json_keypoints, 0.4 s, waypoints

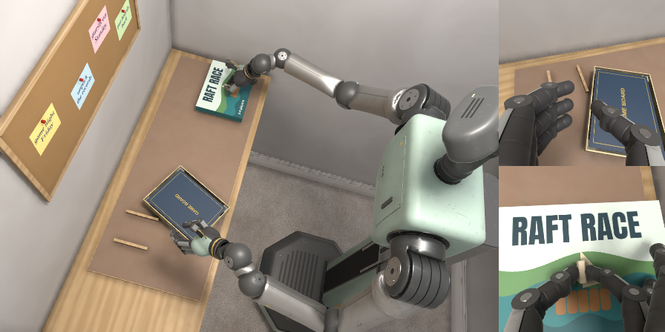R 658 -524 84, 50 -8 -86, 0 -100 9, 4, tips 0 -11 145, 23 83 143, 0 10 146, -23 84 143. L 631 166 215, 77 -28 -57, -35 -94 0, 20, tips 0 20 145, 23 -18 147, 0 -18 147, -23 -18 146. Base. Camera 505 504 1408, -1 -46 -89, -96 -24 14
{"right": {"points": [598.0, -514.8, 187.4, 658.0, -512.4, 82.8, 657.9, -536.4, 85.0], "thumb": [0.0, -11.4, 144.6], "index": [23.0, 83.4, 142.6], "middle": [0.0, 10.4, 146.0], "ring": [-23.0, 83.8, 143.2]}, "left": {"points": [538.4, 200.4, 283.2, 623.9, 147.9, 214.5, 637.7, 185.1, 214.6], "thumb": [0.0, 19.7, 145.1], "index": [23.0, -17.8, 146.8], "middle": [0.0, -17.6, 146.6], "ring": [-23.0, -18.1, 146.4]}, "base": [0.0, 0.0, 0.000]}

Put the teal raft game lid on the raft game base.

{"right": {"points": [596.8, -458.1, 230.9, 656.3, -449.5, 126.5, 658.9, -469.2, 128.3], "thumb": [0.0, -4.4, 141.3], "index": [23.0, 80.3, 144.2], "middle": [0.0, -0.8, 141.1], "ring": [-23.0, 88.2, 139.2]}, "left": {"points": [538.1, 200.6, 283.3, 623.6, 148.2, 214.6, 637.4, 185.3, 214.8], "thumb": [0.0, 19.3, 145.2], "index": [23.0, -17.7, 147.0], "middle": [0.0, -17.5, 146.8], "ring": [-23.0, -18.2, 146.3]}, "base": [-0.2, -0.1, 0.000]}
